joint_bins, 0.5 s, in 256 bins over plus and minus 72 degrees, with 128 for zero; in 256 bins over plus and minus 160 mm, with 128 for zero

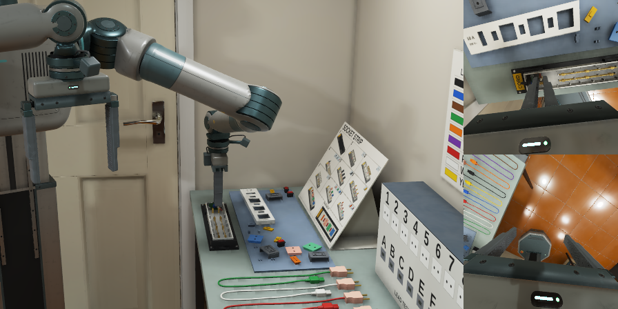R joints 100 16 -87 86 -81 97 -109, 626 -14 434, 0 0 -100, 0 -100 0, 128. L joints 64 43 140 119 -57 -73 72, 17 603 51, 0 0 -100, 92 -39 0, 13. Torso joints 821. Base. Camera 1716 -318 803, -83 47 -30, 49 87 1

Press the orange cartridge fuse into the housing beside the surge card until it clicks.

128 128 128 128 128 128 128 255 127 128 130 126 129 129 129 26 128 128 128 128
